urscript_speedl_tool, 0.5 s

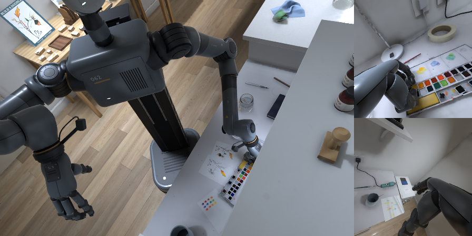R -369 538 154, 0 100 0, 17 0 -98, 96, tips 17 -13 122, 29 106 123, 6 107 125, -18 107 121. L 129 1041 368, -25 96 -9, -82 -16 55, 3, tips 17 -31 108, 25 -56 109, 6 -44 70, -13 -41 62. Base. Camera 1796, -19 82 54, 98 22 0

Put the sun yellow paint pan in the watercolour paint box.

speedl(in_tool([0.000, 0.000, 0.000, 0.00, 0.00, 0.00]), a=5) # right
rq_move(0) # right
set_thumb([0.000, 0.000, 0.000]) # right
set_index([0.000, 0.000, 0.000]) # right
set_middle([0.000, 0.000, 0.000]) # right
set_ring([0.000, 0.000, 0.000]) # right
speedl(in_tool([0.000, -0.008, 0.003, 0.14, 0.02, 0.02]), a=5) # left
rq_move(254) # left
set_thumb([0.000, 0.000, 0.000]) # left
set_index([0.000, 0.000, 0.000]) # left
set_middle([0.000, 0.000, 0.000]) # left
set_ring([0.000, 0.000, 0.000]) # left
set_base([0.000, 0.000, 0.000])
